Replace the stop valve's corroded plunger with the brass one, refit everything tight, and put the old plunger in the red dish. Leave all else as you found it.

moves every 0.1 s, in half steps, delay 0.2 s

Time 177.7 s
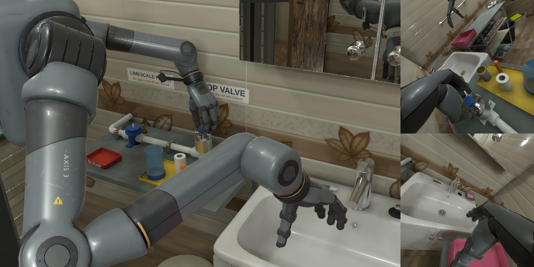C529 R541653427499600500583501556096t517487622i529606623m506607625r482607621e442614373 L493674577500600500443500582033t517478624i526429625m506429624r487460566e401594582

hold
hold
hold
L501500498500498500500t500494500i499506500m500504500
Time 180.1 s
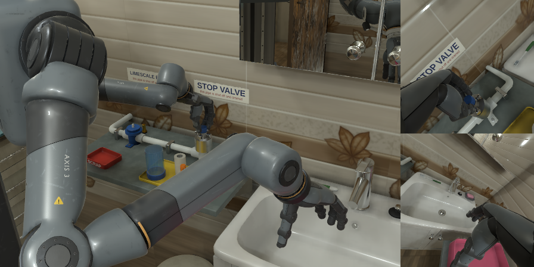C529 R541653427499600500583501557096t517487622i529606623m506607625r482607621e442614373 L493674578501600500443500418016t516470623i525437625m506438624r487459557e385621561

L499496502502396501500e599506443
L500496500500394503500
L498498499500414503500t502484495i499509497m500504498r500499500
L497496498502458501500
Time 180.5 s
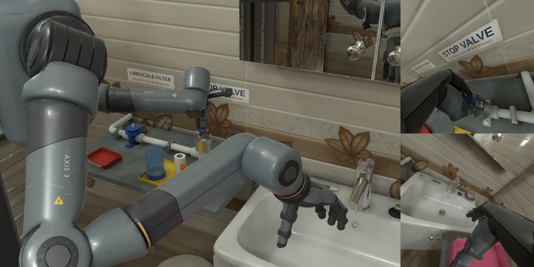C529 R541653427499600500583501556096t517487622i529606623m506607625r482607621e442614373 L493674578501600500519500402017t517471624i525437625m506438624r487458557e404626547

Lt502487497i499507498m500502499
Lt501490497
Lt502488497m500503499
L498498499t501493498i500505498m500502499
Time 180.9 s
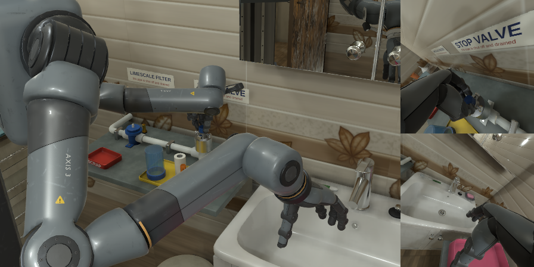C529 R541653427499600500583501556096t517487622i529606623m506607625r482607621e442614373 L493674578500600501546501411017t517471624i525437625m506438624r486457557e415625541

L500498500499504502500t500499500i500501500m500501500
L498498499499512502500t500501500i500499500m500499500
L498498499500528500500t500501500i500498500m500498500
L499498502500552500500t500502500i500498500m500497500e448510530
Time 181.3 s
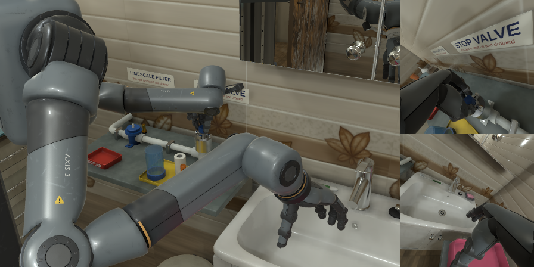C529 R541653427499600500583501557096t517487622i529606623m506607625r482607621e442614373 L493674578499600500544500410019t517472624i525436625m506438624r486457557e415624541

L499500502500580500500t500502500i500497500m500497500
L497502500499600502500t500506500i501494500m500493501r500501503
L498502499499606502500t500506499m500495500r500501505e405484562
L498500499497606500500t500503500r500501505
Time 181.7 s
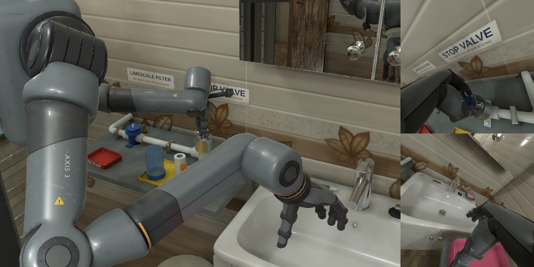C529 R541653427499600500582501557096t517487622i529606623m506607625r482607621e442614373 L493674578499600501498501400024t517474624i525433625m506434624r486457557e404626547

L500500500497606500500m500498500r500501505
L501500498498606499500t500499500r500501505e437446573
L501500498498606499500r500501504
L500500500497602500500r500501503
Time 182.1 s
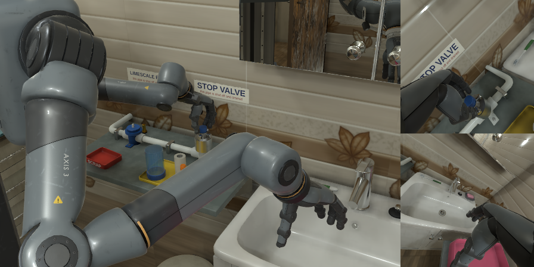C529 R541653427499600500582501557096t517487622i529606623m506607625r482607621e442614373 L493674578499600501426500432033t517478624i526429625m506429624r487459563e386621561

L500500503497594500500
L500498503498586499500
L499498504498580499500
L501498506499576502500
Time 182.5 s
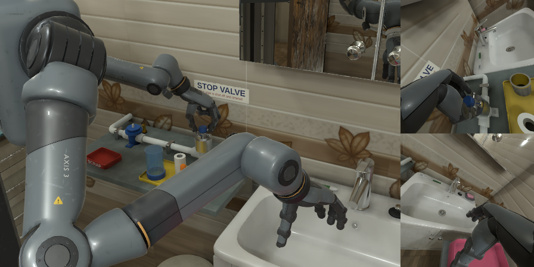C529 R541653427499600500582501557096t517487622i529606623m506607625r482607621e442614373 L493675578499600501400499501033t517478624i526429625m506429624r487460566e382604577

L502496504499576502500
L503496500499582502500
L502496497497586500500
L504496495496562499500
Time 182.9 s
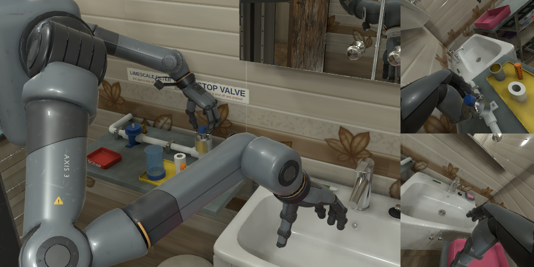C529 R541653427499600500583501556096t517487622i529606623m506607625r482607621e442614373 L492675578500600502418499557033t517478623i526429625m506429624r487460567e391591585

L502496497497526500500
hold
hold
hold
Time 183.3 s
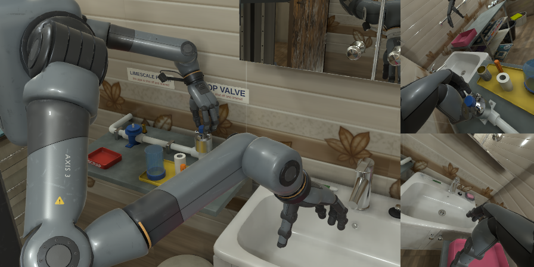C529 R541653427499600500583501556096t517487622i529606623m506607625r482607621e442614373 L493674578500600500443500582033t517478623i526429625m506429624r487460567e401593583

hold
Lt500496500i500505500m500503500
L502502501500498500500t500495500i499506500m500509500
Lm500505500
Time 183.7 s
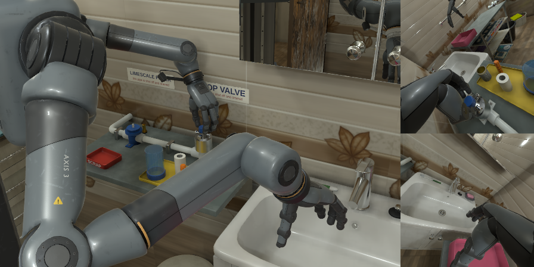C529 R541653427499600500583501556096t517487622i529606623m506607625r482607621e442614373 L493674578500600500443500582033t517478623i526429625m506429624r487460567e402593583

L500500500500498500500t500496500i499506500m500505500
L500498500500496500500t500496500m500503500
L500500500500492500500t500495499i500504499m500503499
L500500500500474500500t502483495i499509497m500507497r500500498
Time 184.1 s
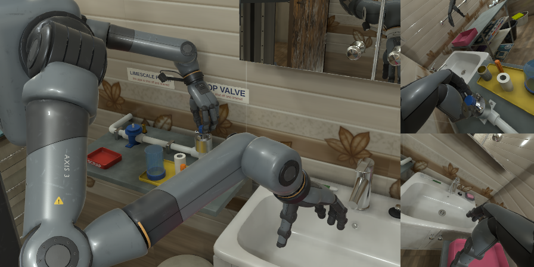C529 R541653427499600500582501557096t517487622i529606623m506607625r482607621e442614373 L493674578500600500442500581022t517473624i525435625m506436624r487460567e402593583

L500500500501454498500t503472489i499514494m500512494r500500497
L499500502501438498500
L498498499500428500500t503479493i499513496m500508497r500500497
L500498497498426499500i499514496r500500497e448520492
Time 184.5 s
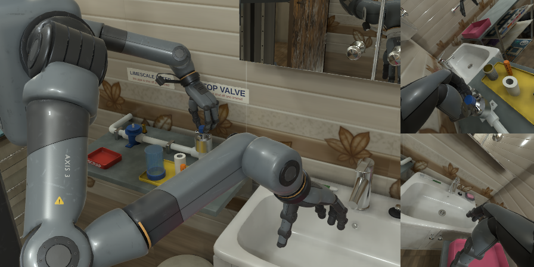C529 R541653427499600500582501557096t517487622i529606623m506607625r482607621e442614373 L493674578500600501423500564016t516470623i525436624m506440623r487460564e396592584

L500498497500426497500t504477492i499516495m500509496
L501498496501426498500r500500497
L501498496500420500500t504478493i499514496m500508497
L502498497500406500500t504480493i499513496m500507497r500499497
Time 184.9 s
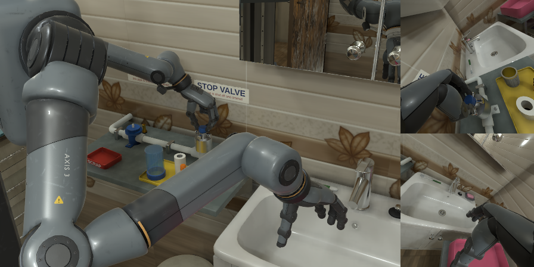C529 R541653427499600500582501557096t517487622i529606623m506607625r482607621e442614373 L493674578500600500401500513016t516470623i525436625m506440623r487460561e385596583

L502498497501398498500t504481494i499512496
L501498498501394498500t504483495i499511497m500506498r500499498
L501498498503394500500t504484495i499510497m500505498r500499498
L501498498502394501500t504485496
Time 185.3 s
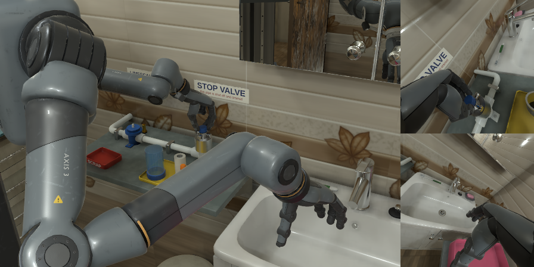C529 R541653428499600500582501557096t517487622i529606623m506607625r482607621e442614373 L493674578500600500416500445016t516471623i525437625m506440623r487459558e381613570

L501498498500394500500t504486496i499509497r500499499e582536435
L503498500502394501500m500504498
L503498500502396501500
L501498498499396502500t504484496e603490454
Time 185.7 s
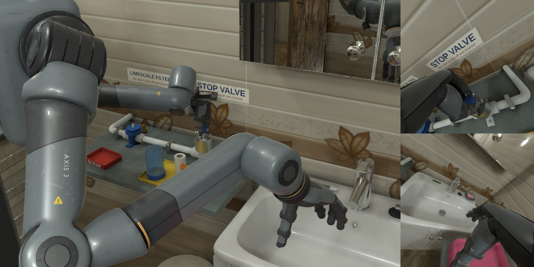C529 R541653427499600500582501557096t517487622i529606623m506607625r482607621e442614373 L492674578501600500481500402017t516471623i525437625m506440623r486458556e394625554

L501498498500418503500t504483495i499509497m500505498
L501498498500460503500t504482495i499510497
Lm500506498
hold
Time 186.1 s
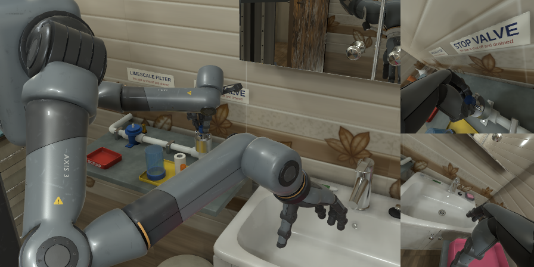C529 R541653427499600500583501556096t517487622i529606623m506607625r482607621e442614373 L492674578500600500546500411017t516471623i525437625m506439624r486458556e414624543

hold
L502498501499502502500t502491498i500506499m500503499
L503498500499508502500t499500500i500501500m500499500
L503498500500522503500t500501500i500499500
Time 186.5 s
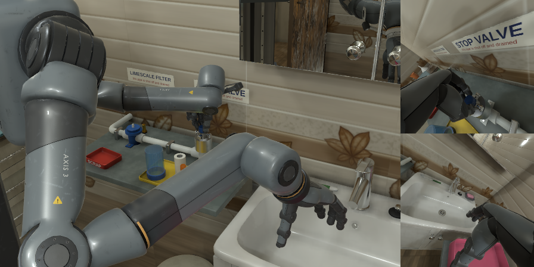C529 R541653427499600500583501556096t517487622i529606623m506607625r482607621e442614373 L492674578500600500546500411016t517471623i525437625m506440624r486458556e415624543

L500498500499542502500t500501500i500498500m500498500
L500500500499570502500t501502500i500498500m500498500e432506541
L500502500499594502500t500502500i500497500m500498500
L498502499499604502500t500506500i501494500m500492500r500501504
